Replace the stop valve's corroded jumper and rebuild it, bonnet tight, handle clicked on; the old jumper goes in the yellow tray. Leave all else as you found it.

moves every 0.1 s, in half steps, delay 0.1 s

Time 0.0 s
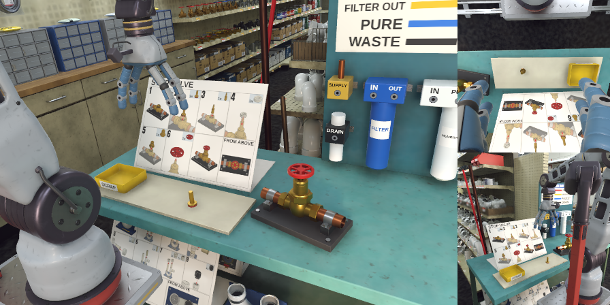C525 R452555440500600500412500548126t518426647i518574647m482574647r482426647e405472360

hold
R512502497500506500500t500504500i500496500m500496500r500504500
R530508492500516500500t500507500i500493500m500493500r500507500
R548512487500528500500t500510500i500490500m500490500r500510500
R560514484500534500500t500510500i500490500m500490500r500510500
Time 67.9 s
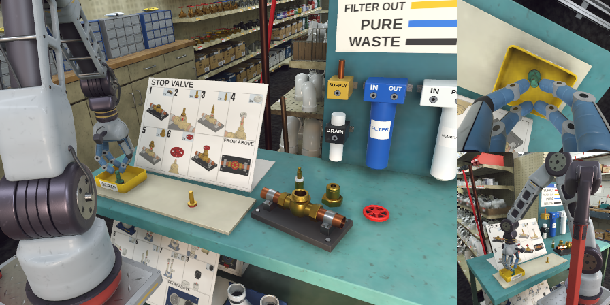C525 R409611478500600500400500506015t519486645i518517645m482509646r482491646e413476415

R563466463i500503501m500508500
R578484455
R587496450i500499500
R586500452i500498500
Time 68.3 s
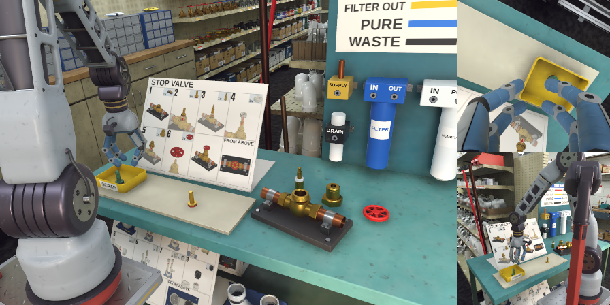C525 R422604471500600500400500506028t519480646i518523646m482520646r482481646e417473404

R586500452i500497500
R587500450
R589500451
R587502450
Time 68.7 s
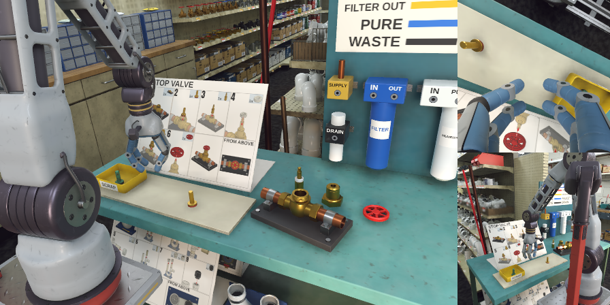C525 R441604460499600500400499506026t519479646i518521646m482520646r482480646e421472397

R586504452
R583506455
R571514462
R554520470
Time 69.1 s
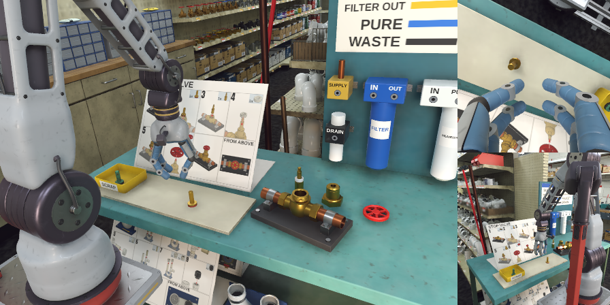C525 R459604449499600501400499506025t519479646i518520646m482520646r482480646e425471394

R533522482
R515518492
R505512498
hold
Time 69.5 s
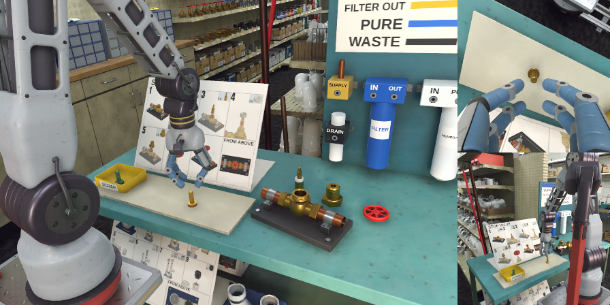C525 R467608445499600500400499506025t519479646i518520646m482520646r482480646e430472397

hold
hold
R499510502
R499522502
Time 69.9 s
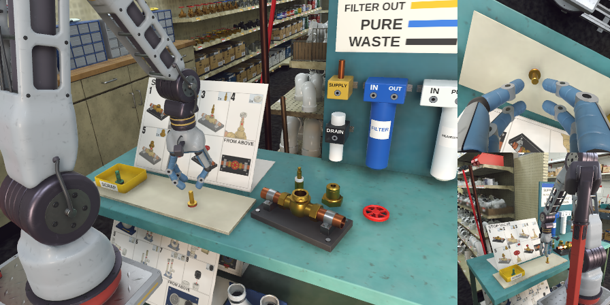C525 R467610445500600500400500506025t519479646i518520646m482520646r482480646e430472398

R499526502
R499522502
R497518501
R497514501
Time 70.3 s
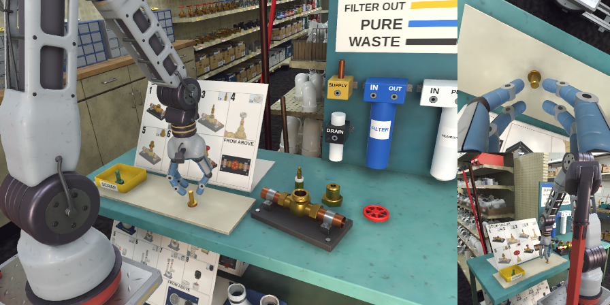C525 R467615445500600500400500506025t519479646i518520646m482520646r482480646e433474402

hold
R500502500
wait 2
Rt499503500i500498500m500497500r500503500
Rt499504500i500496500m500495500r500504500
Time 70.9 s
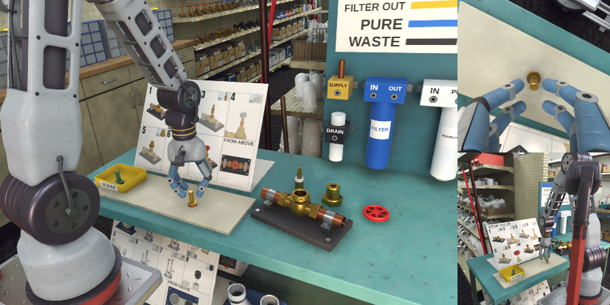C525 R467616445500600500400500506025t519479646i518520646m482520646r482480646e434474402

hold
Rt500504500i500496500m500495500r500504500
Rt500504500i500496500m500495500r500504500
Rt500504500i500496500m500495500r500504500
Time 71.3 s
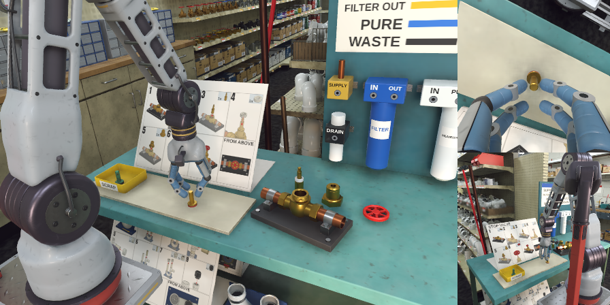C525 R467616445500600500400500506016t518484646i518516646m482515646r482485646e434474402

Rt500504500i500496500m500495500r500504500
Rt500504500i500496500m500495500r500504500
Rt500504500i500501500m500495500r500504500
Rt500499500i500501500m500495500r500504500
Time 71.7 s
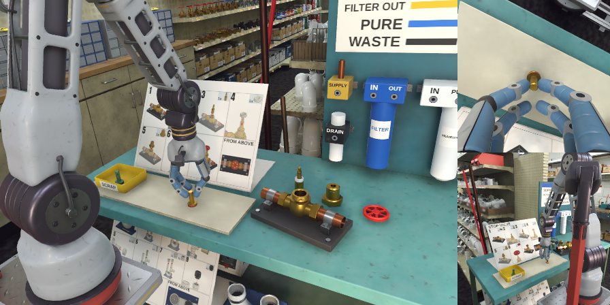C525 R467615445500600500400500506009t518488647i518514647m482509647r482490646e434474402

Rm500495500r500504500
Rr500504500
Rt500501500i500499500m500499500r500501500
Rt500508497i500489496m500490495r500510495
Rt500515494i500479491m500480489r500519490
Rt500518491i500474487m500474484r500525485
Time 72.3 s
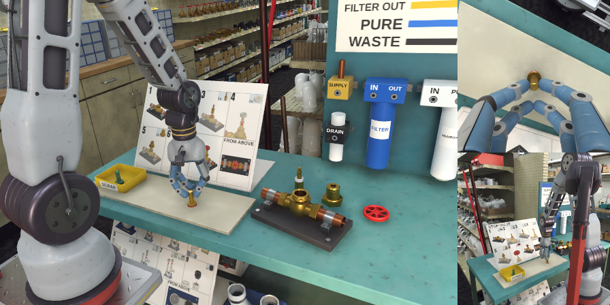C525 R467615445500600500400500506010t518489646i518514647m482506647r482492647e434474402

R500496500r500524486
R500486500
R500474500
R500464500
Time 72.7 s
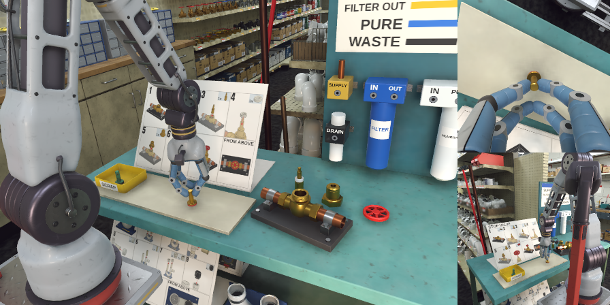C525 R467614445500600500400500506006t518490646i518512646m482504646r482494645e433474401

R500466500
R499474502
R499484502
hold
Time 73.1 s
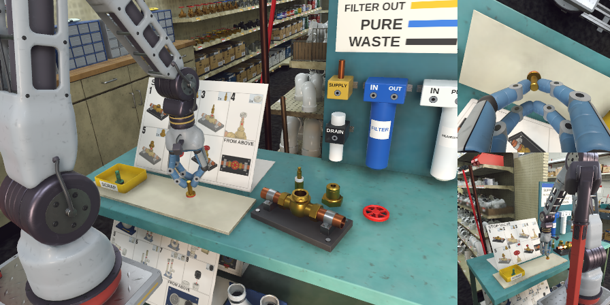C525 R467607445500600500400500506006t518490646i518512646m482504646r482494645e428472396

hold
hold
R519496493
R539490487
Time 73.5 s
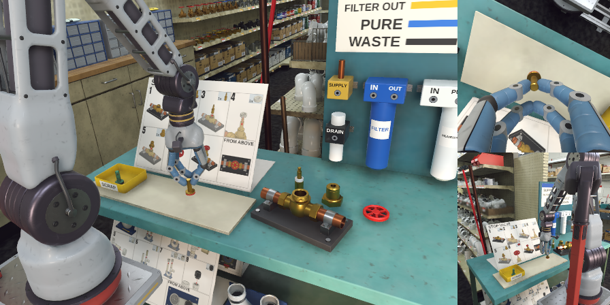C525 R467607445500600500400500506006t518490646i518512646m482504646r482494645e428472396

R562482480
R580476475
R591474470
R594472469
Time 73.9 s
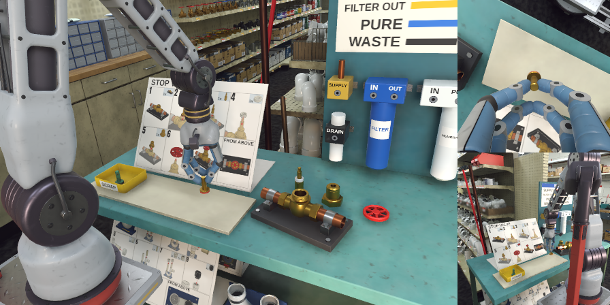C525 R479603441499600501400499506006t518490646i518512646m482504646r482494645e432472394

R594472469
R596472470
R596472470
R597472468
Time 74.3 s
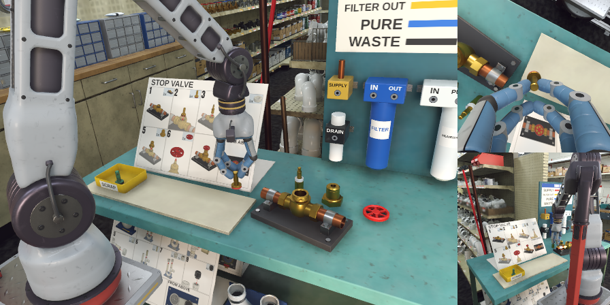C525 R499597434499600501400499506006t518490646i518512646m482504646r482494645e438473394

R597474468
R594476469
R590482472
R583494474
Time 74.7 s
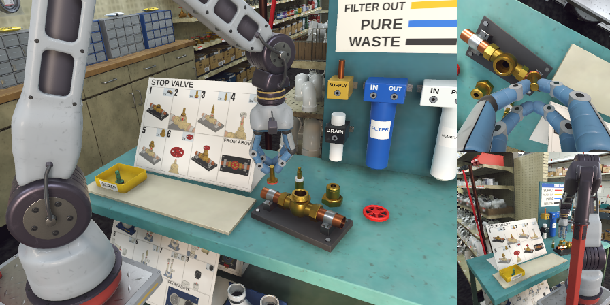C525 R522591426499600501400499506006t518490646i518512646m482504646r482494645e451477394

R557518482
R527534490
R508532497
R502524501
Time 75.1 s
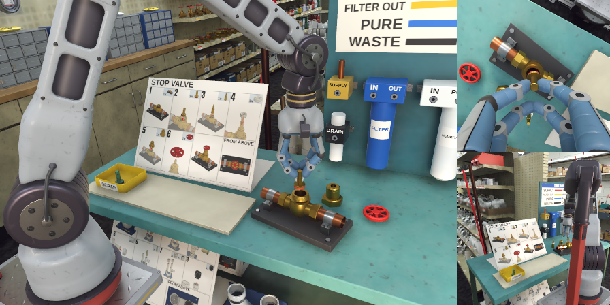C525 R533595422499600500400499506006t518490646i518512646m482504646r482494645e458480395

R499520502
R500516500
R500508500
hold
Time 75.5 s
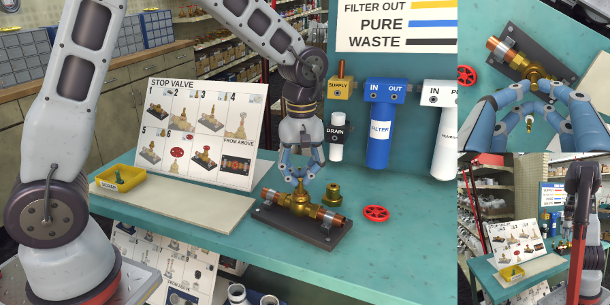C525 R533599423500600500400500506006t518490646i518512646m482504646r482494645e460481395

hold
hold
R500512500
R500522500
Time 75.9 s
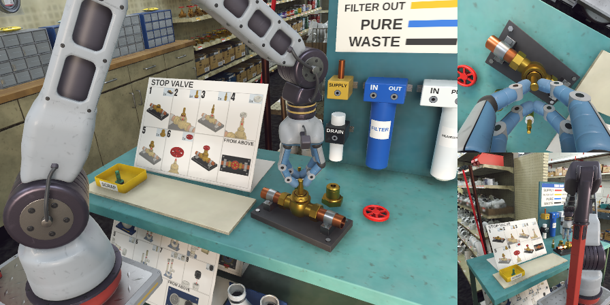C525 R533600423500600500400500506006t518490646i518512646m482504646r482494645e460481395

R500524500
R502516501
hold
R500502500
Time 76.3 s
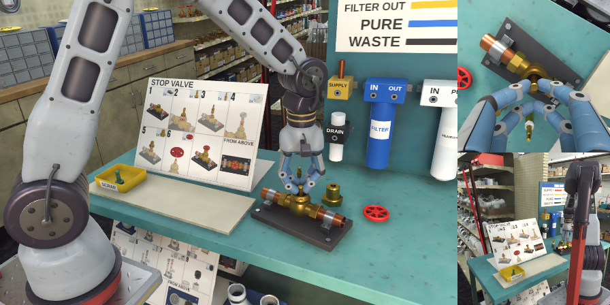C525 R533604423500600500400500506006t518490646i518512646m482504646r482494645e462482396

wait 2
Rt500512495i500481491m500481490r500518491
R500498500t500504498i500493497m500493497r500507497
Rt500499500i500501500m500501500r500499500
hold
Rt500499500
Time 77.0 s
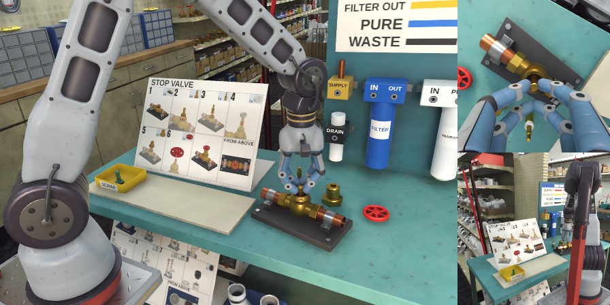C525 R533604423500600500400500506009t518489646i518514646m482505646r482492646e462482396

R500498500t500499500i500500499m500500499r500500499
R500484500t500497500i500502500m500502500r500498500
R501468503t500492500i500507500m500508500r500491500
R503458521t500490500i500509500m500513500r500489500
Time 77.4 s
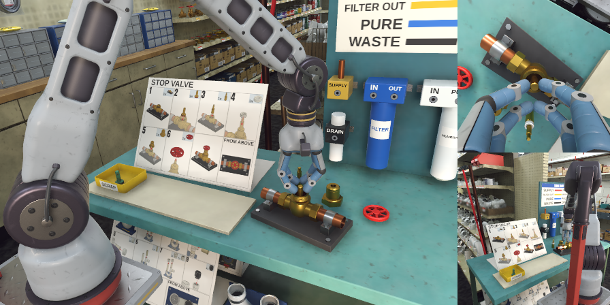C525 R533601423500600500400500506013t518487646i518515646m482507646r482491646e461481396

R508460545t500493500i500506500m500512500r500490500
R511476571t500498501r500494501
R512496587i500499501
R513508594
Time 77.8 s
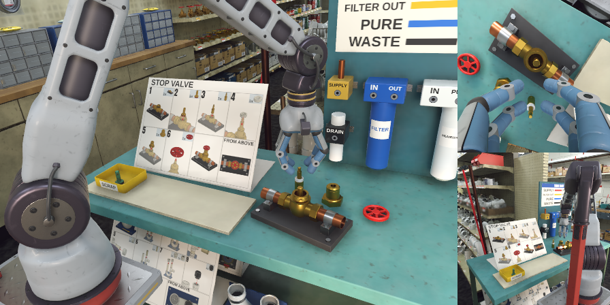C525 R535595434500600500400500506027t518479646i518522646m482519646r482480646e462483401

R513514590i500498500
R509522575
R508528554
R505526531
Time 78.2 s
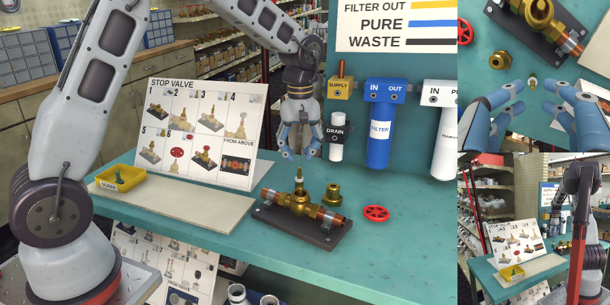C525 R537598450500600500400500506025t518480647i518521647m482520646r482479647e466487408

R504520515
R500510504
hold
R500500500
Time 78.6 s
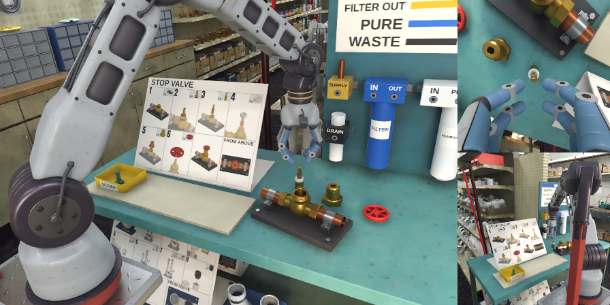C525 R538602455500600500400500506025t518480647i518520646m482520646r482479647e468490412

hold
R500502500
R500516500
R500532500
R501538498
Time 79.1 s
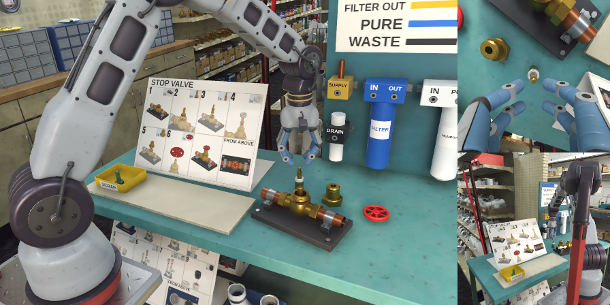C525 R538606455500600500400500506025t518480647i518520646m482520646r482479647e470491412

R501536498
R500528500
R500520500
R500512500
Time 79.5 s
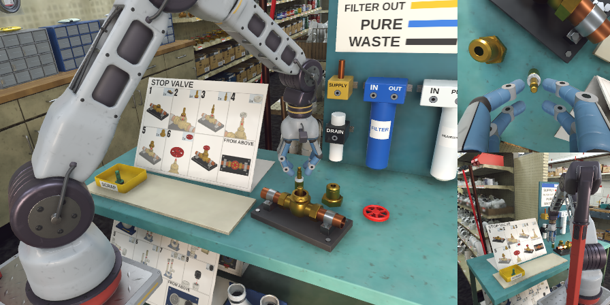C525 R538611455500600500400500506025t518480647i518520646m482520646r482479647e472493414

hold
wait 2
Rt500504500i500497500m500497500r500504500
Rt500506500i500495500m500496500r500505500
R499500502r500505500
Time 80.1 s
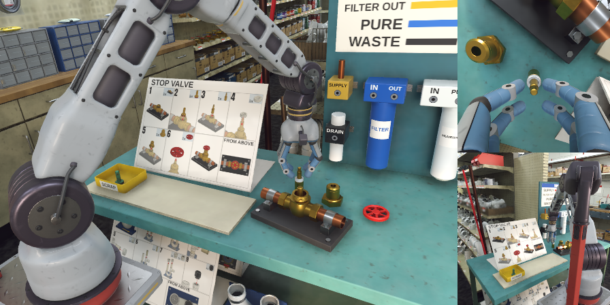C525 R538613455500600500400500506022t518482647i518519646m482519646r482481647e472494414

Rt500506500i500495500m500496500r500505500
Rt500506500i500495500m500496500r500505500
Rt500506500i500495500m500496500r500505500
Rt500501500i500498500m500496500r500506500
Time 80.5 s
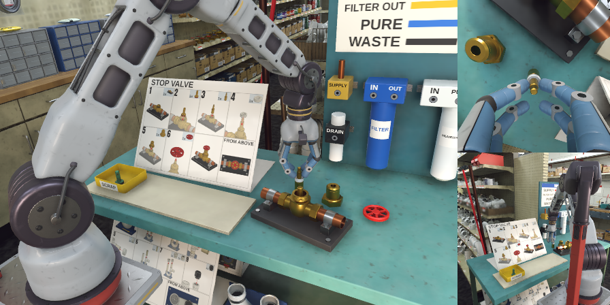C525 R538613455500600500400500506011t518488647i518514647m482515646r482486647e472494414

Ri500500499m500496500r500506499
R500500500i500500499m500496500r500506500
Rm500496500r500505500
Rm500496500
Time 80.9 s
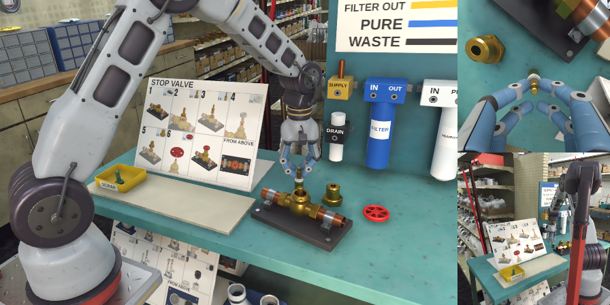C525 R538612455500600500400500506011t518488647i518515647m482510646r482493647e472494414

Rm500496500
Rt500502499m500499500r500502499
Rt500509496i500489496m500490495r500512494
Rt500515492i500480491m500481489r500521488
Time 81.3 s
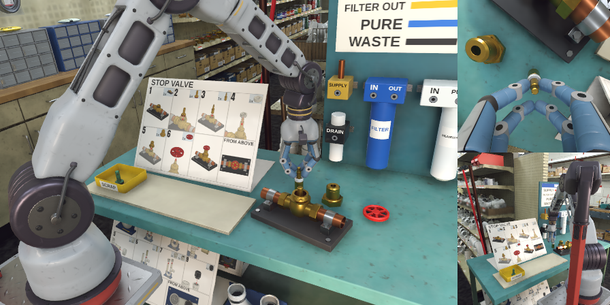C525 R538612455500600500400500506010t518489647i518515647m482508647r482494647e472494414

Rt500519491i500474487m500475485r500526484
R500494500m500476486
R500486500t500517492
R500474500
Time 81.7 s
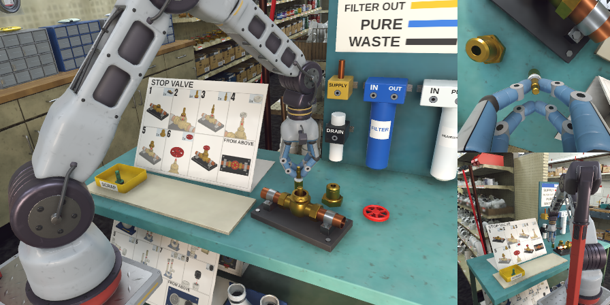C525 R538612455500600500400500506006t518491646i518513646m482506646r482496646e472493414

R500464500
R500464500
R500472500
R500484500
